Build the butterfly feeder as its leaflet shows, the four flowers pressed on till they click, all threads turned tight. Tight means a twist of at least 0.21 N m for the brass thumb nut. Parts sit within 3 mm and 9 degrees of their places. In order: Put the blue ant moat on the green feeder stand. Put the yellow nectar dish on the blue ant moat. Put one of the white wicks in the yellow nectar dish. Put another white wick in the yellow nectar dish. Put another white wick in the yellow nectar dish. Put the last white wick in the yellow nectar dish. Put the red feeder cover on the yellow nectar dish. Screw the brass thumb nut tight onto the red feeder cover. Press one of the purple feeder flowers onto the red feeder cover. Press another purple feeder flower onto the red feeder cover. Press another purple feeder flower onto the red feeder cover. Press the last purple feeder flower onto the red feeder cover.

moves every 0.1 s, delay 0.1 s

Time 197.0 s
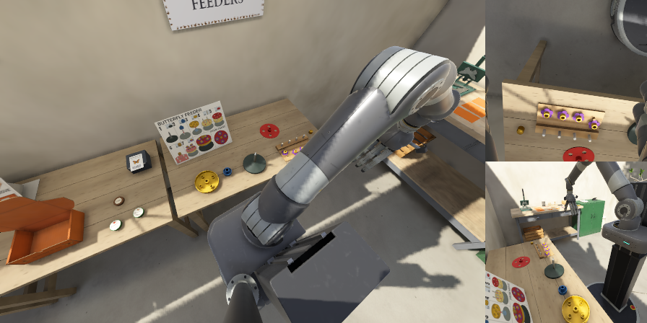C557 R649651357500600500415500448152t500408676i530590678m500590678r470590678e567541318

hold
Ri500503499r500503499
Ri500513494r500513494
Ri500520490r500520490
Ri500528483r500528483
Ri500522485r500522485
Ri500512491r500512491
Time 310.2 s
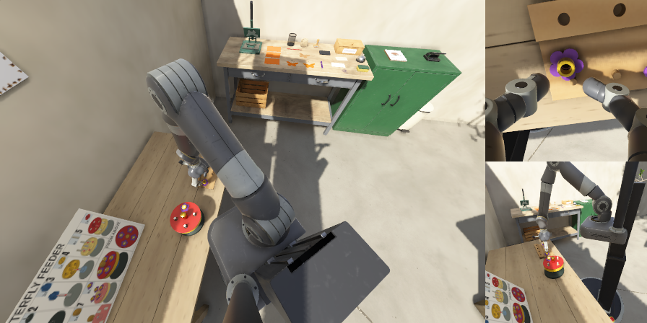C557 R441714357501600502536498593034t500471676i530624657m500528678r470624657e465553331

hold
R500512501
R500523502t500504500m500497500
R500526503t500512500m500489500
R500521502m500489500
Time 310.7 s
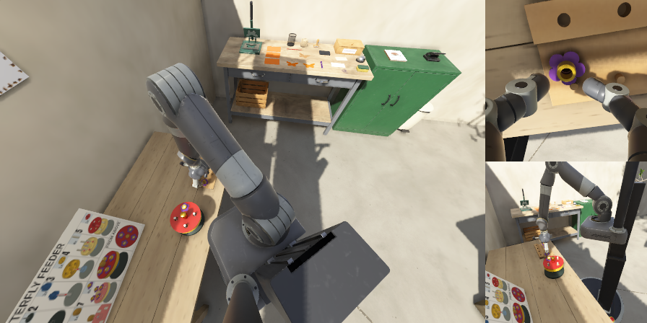C557 R441720358501600502536498593033t500471676i530624657m500527678r470624657e462557333

R500512499t500501500m500499500
R500504499t500506498i500498502m500491497r500498502
Rt500513494i500494505m500479491r500494505
Rt500521491i500493506m500469486r500493506
R500501499i500492506r500492506
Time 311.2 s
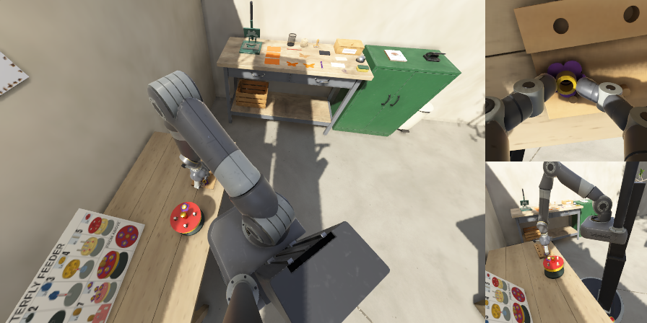C557 R441725358501600502536498593018t500479675i530622659m500520677r470622659e460561335

R500491499i500492506r500492506
R500479498500498500500i500492506r500492506e512482495
R499470488500493501500i500492505r500492505e515474487
R499467475500489500500i500492505r500492505e512470477
R498468464500487500500i500492505r500492505e510470471
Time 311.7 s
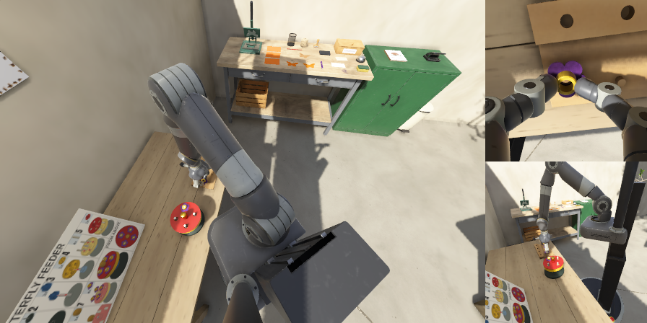C557 R440717356500600502532498595016t500480675i530610668m500519676r470610668e464554332

R498470458500486500500i500492505r500492505
R499473456500486499500i500492504r500492504
R499475454499486499500
R498477453499487499500i500495502r500496502
R498479452499487500500i500496502r500496502
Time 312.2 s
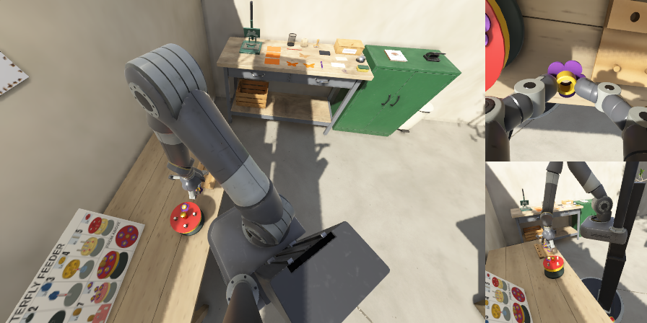C557 R440701333500600503506497600016t500480675i530598675m500519676r470598675e469539313

R498481451499486500500
R498484453499486499500
R499488463500486499500
R499493474500488500500
R499497486499493500500
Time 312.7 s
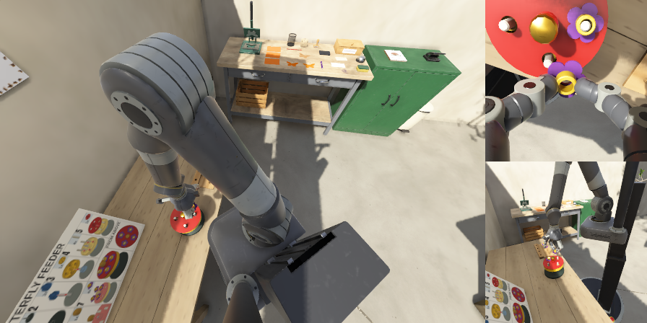C557 R439691308499600503479497598016t500480675i530594676m500519676r470595677e475530297

hold
hold
hold
R501511499499494500500
R502521499500489500500
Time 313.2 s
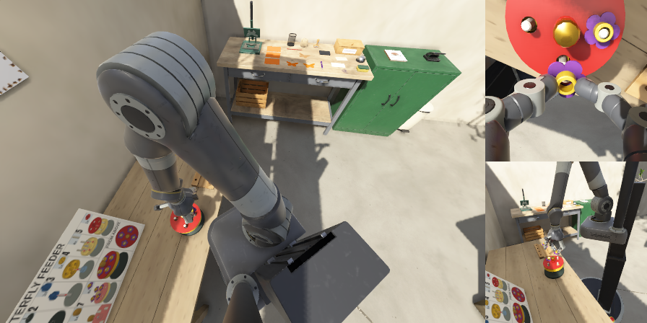C557 R439690304499600502473498596016t500480675i530594676m500519676r470594677e476529295

R501523500500492499500
R501520499500496500500
R501517500500498500500
R501515500
R500512500
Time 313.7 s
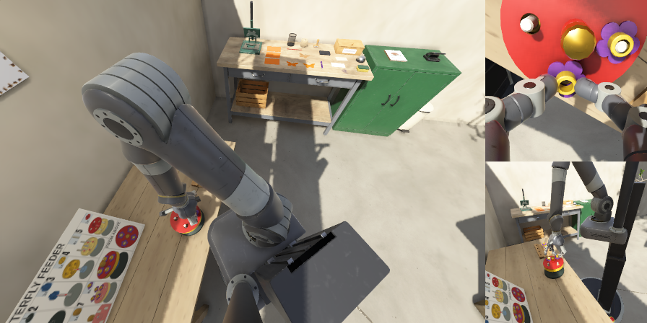C557 R439701304500600502461498592016t500480675i530594676m500519676r470594677e465537298

R500509500
R500508500
R500509500
R500510500
R500509500
